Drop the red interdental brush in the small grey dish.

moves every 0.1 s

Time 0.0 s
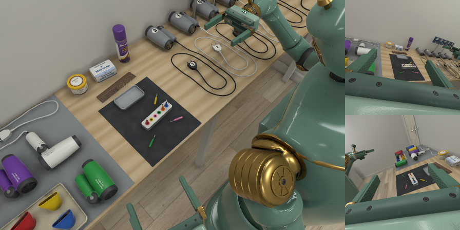C558 R538643415423507437438514578111e634684429 L493638286456506589589488545110e578674239

R500500500500500500488
R497501496501500499500
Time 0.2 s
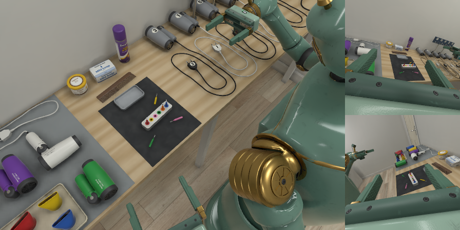C558 R538643415423507437438514578099e634684429 L493638286456507589589488545110e578674239

R491504490503500496488
R481508482506501493500
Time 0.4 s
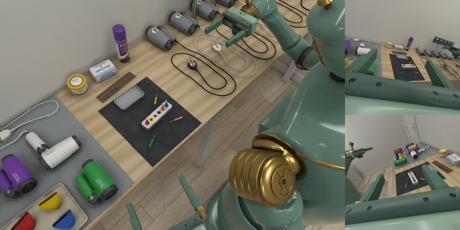C558 R535645412423512438439514578086e633683429 L493638286456507589589489545110e578674239

R472513474510502490488
R467516468512501487500
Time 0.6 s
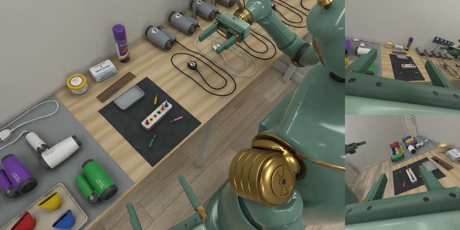C558 R528648406424523440441513580074e628681432 L493638286456507589589489545110e578674239

R466516467512501487488e462485509
R466517467512502487500e458484505
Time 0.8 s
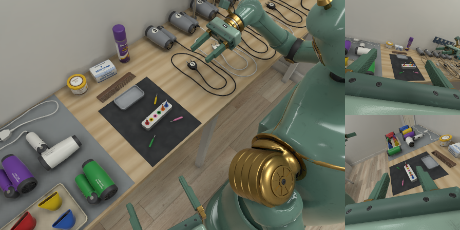C558 R520652399426536443443511581062e620678434 L493638286456507589589488545110e578674239

R466518467512502486488e456481503
R467518468512502486500e453478500
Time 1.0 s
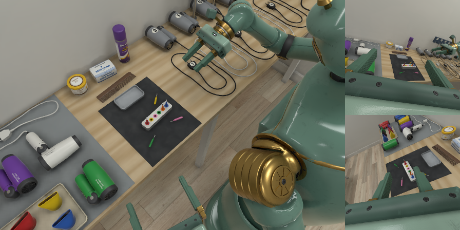C558 R515655393429545446444510582050e611674434 L493638286456507589589488545110e578674239

R467519468512502486487
R467520469512502486500
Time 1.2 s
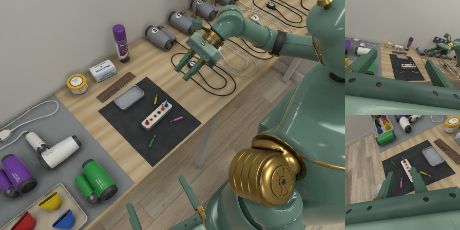C558 R506660385435560453447508584037e600669433 L493638286456507589589488545110e578674239

R467521469513502487491
R468522470513502487500
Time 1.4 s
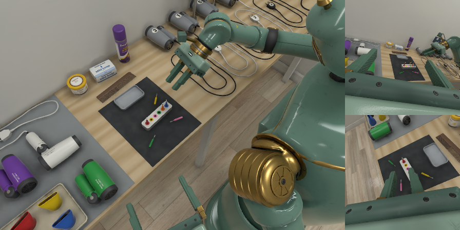C558 R498665378441570460449505586028e590663430 L493638286456507589589488545110e578674239

R469524470512502486500
R472525473511501487500e459469475
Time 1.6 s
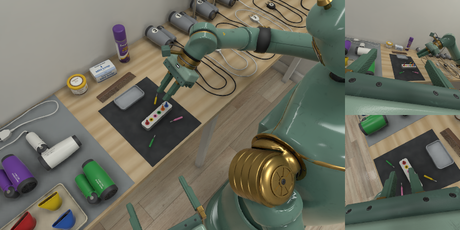C558 R492670372448579467450504587028e580657425 L493638286456507589589488545110e578674239

R475527477511501488500e465468476
R482523485508501492500e476478479
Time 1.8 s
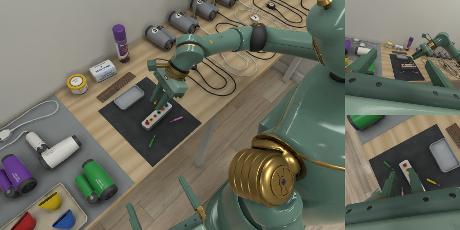C558 R487675368454584472450502587028e572650420 L493638286456507589589488545110e578674239

R489517491504501496500e488493486
R495510496
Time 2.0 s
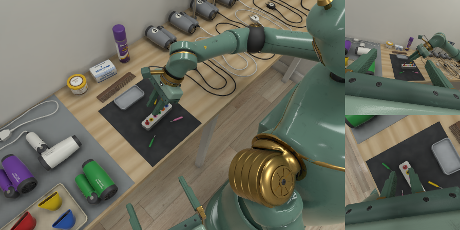C558 R485680366457587475451500587028e569648416 L493638286456507589589488545110e578674239

L501499500
hold
hold
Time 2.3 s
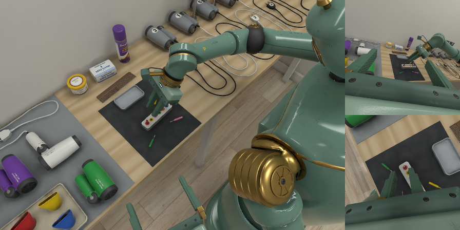C558 R484680366456587475451500587028e569648416 L493638286456507589589488545110e578674239

R500501500
R496506498502500497500e495493494
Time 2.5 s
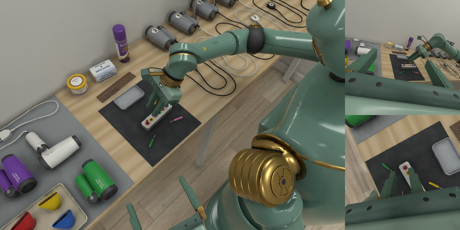C558 R484680366456587475451500587028e569649416 L493638286456507589589488545110e578674239

R492513497503500495500e489487488
R490520496504500493500
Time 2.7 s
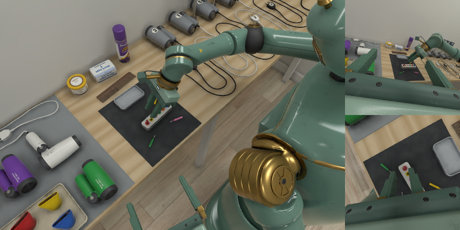C558 R483682365459588477451500587028e566646413 L493638286456507589589488545110e578673239

R490525497505500492500
R493524497504500495500
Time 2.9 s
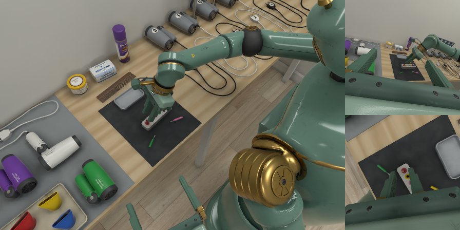C558 R480689365466592481451500587028e563645408 L493638286456507589589488545110e578673239

R496520498
R499514500500500500500
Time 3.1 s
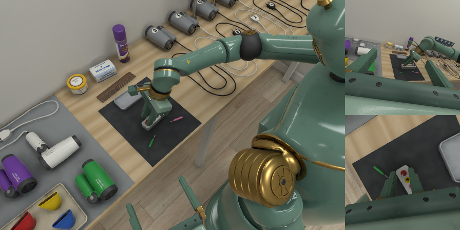C558 R479693364467593482451500587028e563646405 L493638286456507589589488545110e578673239

R500509500
hold
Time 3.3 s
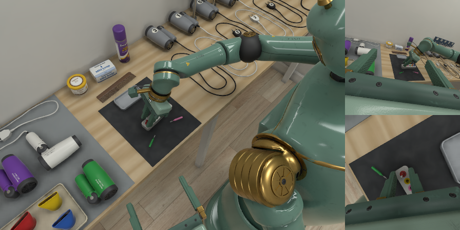C558 R479695364467593482451500587028e563647405 L493638286456507589589488545110e578673239

hold
hold
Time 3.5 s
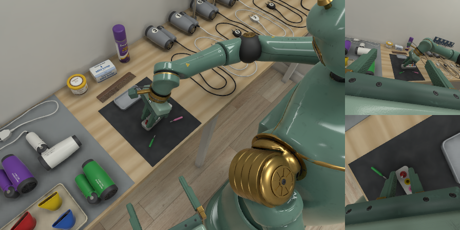C558 R479696364467593482451500587028e563647405 L493638286456507589589488545110e578673239

R500499500500500500472
hold
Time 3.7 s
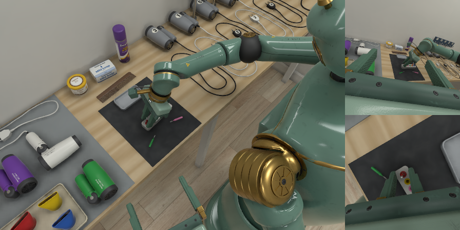C558 R479696364467593482451500587027e563647405 L493638286456507589589488545110e578673239

hold
hold
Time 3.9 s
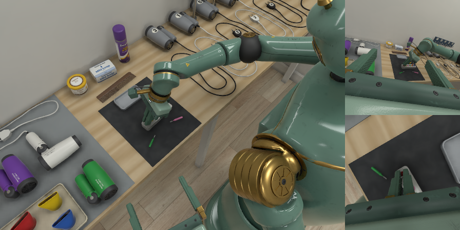C558 R479696364467593482451500587006e563647404 L493638286456507589589488545110e578673239

hold
R501497500
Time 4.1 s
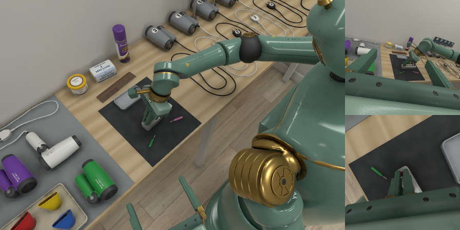C558 R479696364467593482451500587006e563647404 L493638286456507589589488545110e578673239

R501493500
R500487501
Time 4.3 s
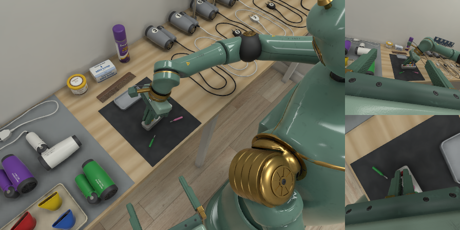C558 R479694364467593482451500587006e563646405 L493638286456507589589488545110e578673239

R500482501
R500483500
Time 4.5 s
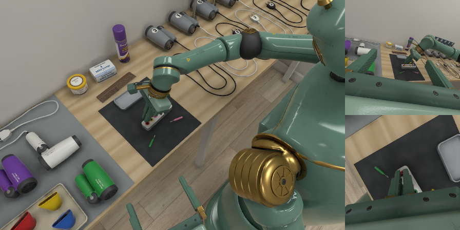C558 R479689364467593482451500587006e562644406 L493638286456506589589488545110e578673239

R500487500
R501493499
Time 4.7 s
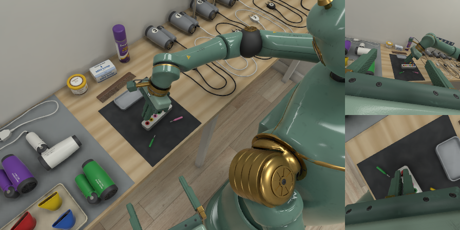C558 R479687364467593482451500587006e562643406 L493638286456506589589488545110e578673239

R501497500
hold
hold
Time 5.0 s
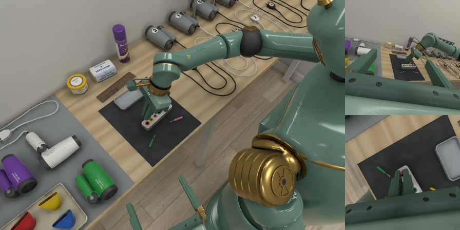C558 R479687364467593482451500587006e562642406 L493638286456507589589488545110e578673239

R496499506500502501500
R491499514499504503500
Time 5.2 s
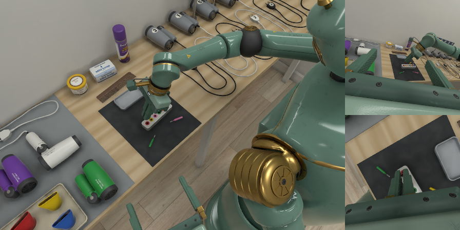C558 R478687365466592482452500588006e562642406 L493638286456506589589488545110e578673239

R484500524498506506500
R479500532497508508500
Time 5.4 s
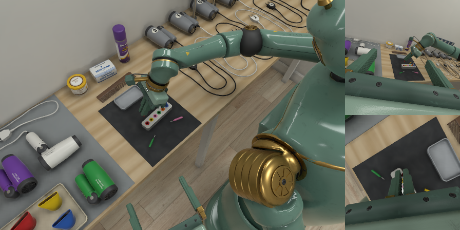C558 R476687368464591482455500589006e563643407 L493638286456506589589488545110e578673239

R477501535497508509500
R476503536497509509500
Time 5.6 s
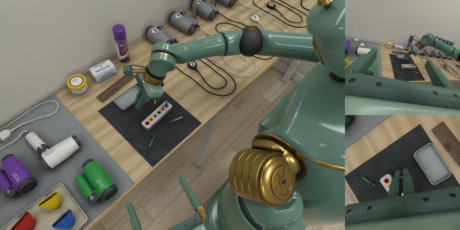C558 R470687378456588482462499592006e564644409 L493638286456507589589488545110e578673239

R477506535496509509500
R478508533497508509500
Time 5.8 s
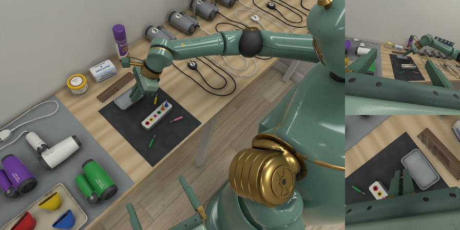C558 R465688385449584483468500595006e564646409 L493638286456507589589488545110e578673239

R483512526498507507500
R488514518499505505500
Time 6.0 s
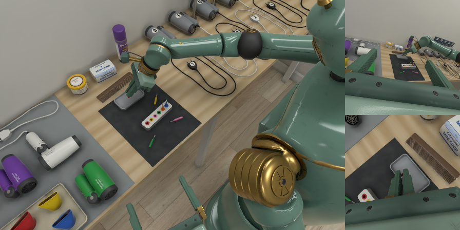C558 R461691392444581484473500596006e564647407 L493638286456507589589488545110e578673239

R494512510
R498509504
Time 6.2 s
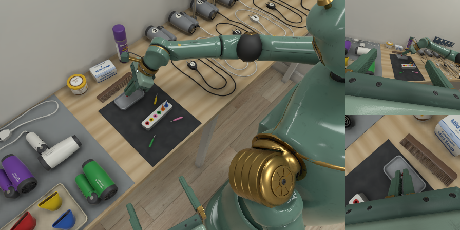C558 R460694394442580485475500597006e564648406 L493638286456507589589488545110e578673239

R499505500
hold
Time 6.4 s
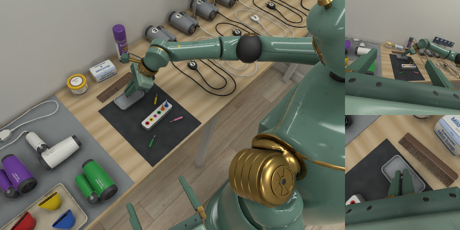C558 R459695394442580485475500597006e564649405 L493638286456507589589488545110e578673239

hold
R501499500
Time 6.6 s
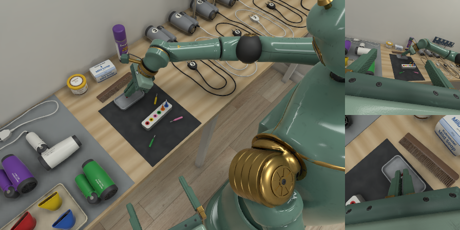C558 R459695394442580485475499597006e564649405 L493638286456507589589488545110e578673239

hold
hold
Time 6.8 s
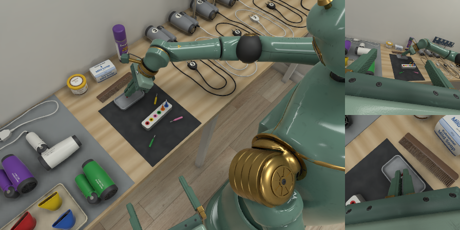C558 R459695394442580485475499597006e564649406 L493638286456507589589488545110e578673239

R500500500500500500523
hold
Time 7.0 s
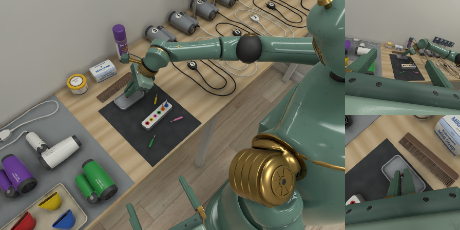C558 R459695394442580485475499597008e564649406 L493638286456507589589488545110e578673239

hold
hold
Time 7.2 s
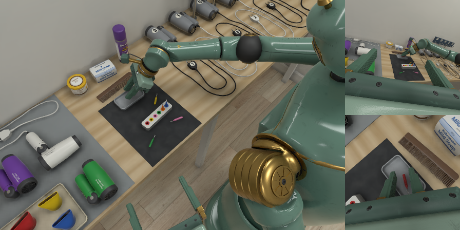C558 R459695394442580485475499597029e564649405 L493638286456507589589488545110e578673239

R501498500
R501493500
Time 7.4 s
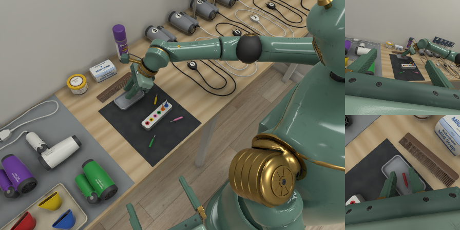C558 R459695394442580485475499597029e564649406 L493638286456507589589488545110e578673239

R501486500500500500512
R503474500e503495509
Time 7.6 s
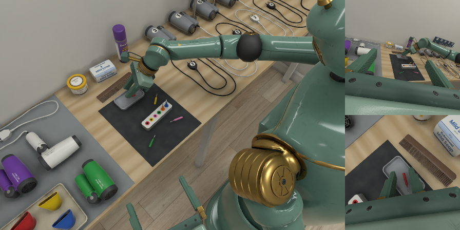C558 R460692394442580485475499597029e564648407 L493638286456507589589488545110e578673239

R507465502e504492516
R511461504
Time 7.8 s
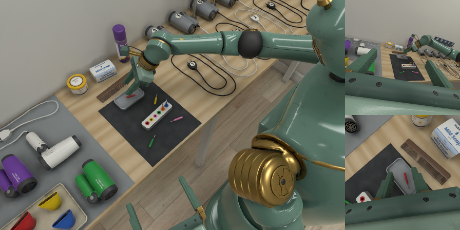C558 R461685395442580485475499597041e565646410 L493638286456506589589488545110e578674239

R514461504
R514468503
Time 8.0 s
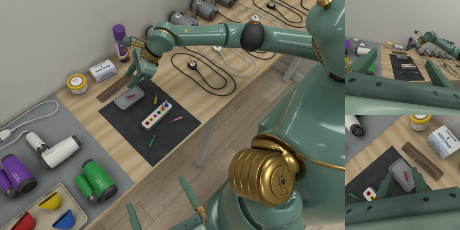C558 R464676396442580485475499597041e566643415 L493638286456506589589488545110e578674239

R511478502
R506488501
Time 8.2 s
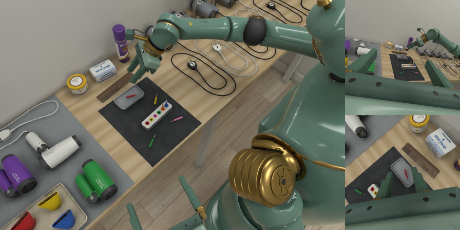C558 R466671396442580485475499597041e568641418 L493638286456506589589488545110e578674239

hold
hold
